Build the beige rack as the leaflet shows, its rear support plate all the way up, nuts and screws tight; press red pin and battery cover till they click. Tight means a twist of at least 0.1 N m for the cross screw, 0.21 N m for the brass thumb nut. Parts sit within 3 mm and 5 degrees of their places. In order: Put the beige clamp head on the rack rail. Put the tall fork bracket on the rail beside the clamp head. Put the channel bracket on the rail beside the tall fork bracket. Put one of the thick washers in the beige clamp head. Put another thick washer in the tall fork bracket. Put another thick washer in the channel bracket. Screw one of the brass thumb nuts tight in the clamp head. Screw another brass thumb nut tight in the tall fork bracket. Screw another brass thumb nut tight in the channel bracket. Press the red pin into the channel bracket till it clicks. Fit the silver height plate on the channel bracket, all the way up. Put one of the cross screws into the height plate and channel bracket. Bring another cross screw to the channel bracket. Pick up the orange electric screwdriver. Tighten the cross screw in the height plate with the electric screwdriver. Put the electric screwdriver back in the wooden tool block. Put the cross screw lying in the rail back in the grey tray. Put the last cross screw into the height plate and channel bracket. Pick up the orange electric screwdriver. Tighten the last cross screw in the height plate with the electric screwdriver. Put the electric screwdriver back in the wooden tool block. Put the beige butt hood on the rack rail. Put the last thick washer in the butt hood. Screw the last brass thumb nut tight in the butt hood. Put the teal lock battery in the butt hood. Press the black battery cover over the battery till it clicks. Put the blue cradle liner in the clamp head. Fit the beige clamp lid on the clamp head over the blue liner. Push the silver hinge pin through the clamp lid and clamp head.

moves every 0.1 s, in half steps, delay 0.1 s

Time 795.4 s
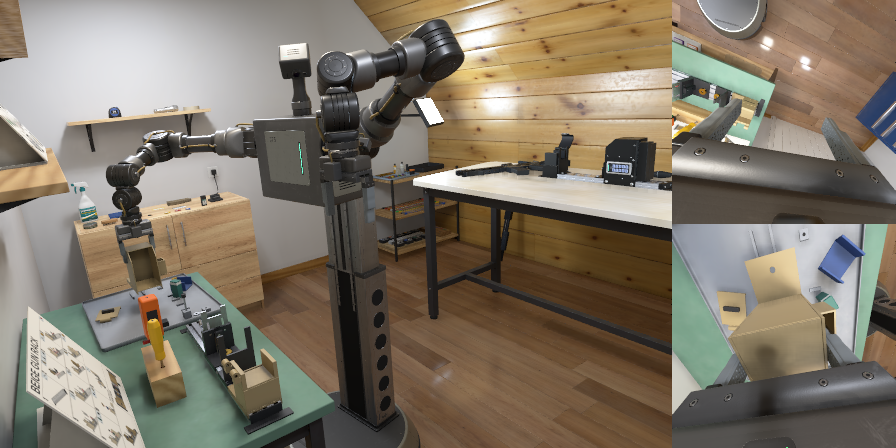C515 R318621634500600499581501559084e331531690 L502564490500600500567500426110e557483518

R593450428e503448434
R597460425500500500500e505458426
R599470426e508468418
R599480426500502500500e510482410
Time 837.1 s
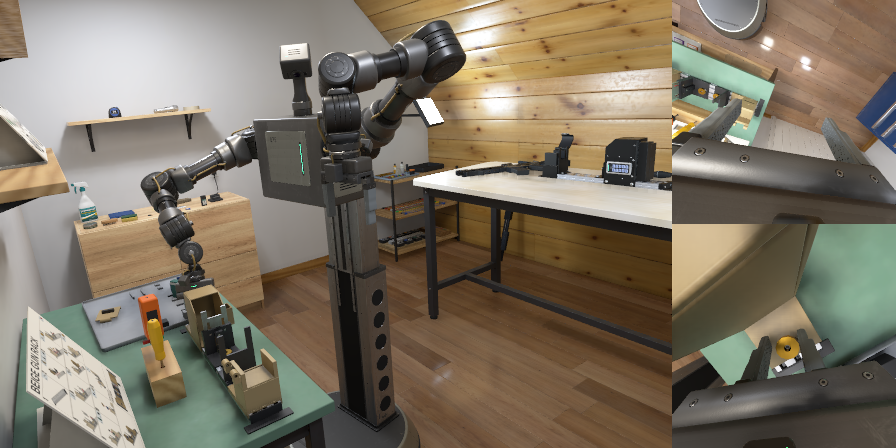C515 R380660577505597475402500478036e344564640 L503564489500600500567500426110e557483518

R482500496
R495500462
R511500455
R520498470
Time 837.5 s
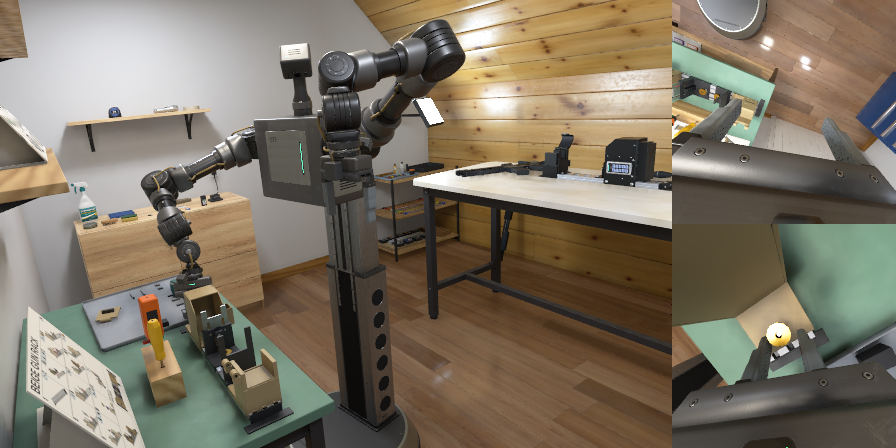C515 R378660579506597475402501478036e343564641 L503564490500600500567500426110e557483518

R517498503
R506500536
R489500545
R480500530
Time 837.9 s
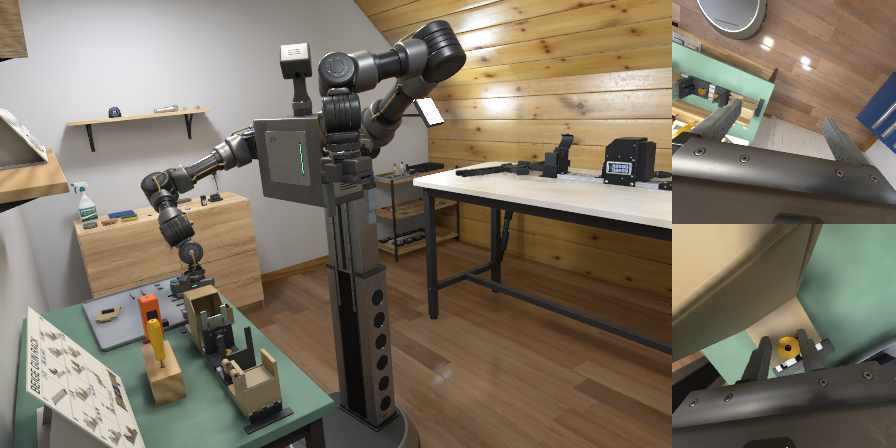C515 R380660577505597475402500479036e344564640 L503564489500600500567500426110e557483518

R482500496
R492500463
R511500455
R519500469
